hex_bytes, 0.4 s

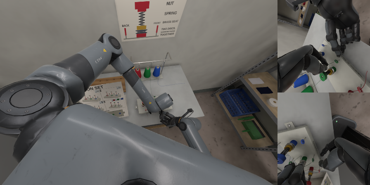R 160 678 185, -75 23 62, 5 95 -30, 5, tips 17 31 123, 25 61 125, 6 44 75, -13 40 66. L 152 653 262, -40 84 36, -91 -35 -20, 0, tips 16 -42 123, 24 -51 125, 6 -44 69, -13 -41 61. Base. Head 22 62. Camera 741, 0 88 47, 100 0 0

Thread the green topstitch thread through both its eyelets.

800800800800800800F3180080080080080080080080080080080080084F7EF8527A67CE817FFF800800800800800800800800800800800800800800800800800
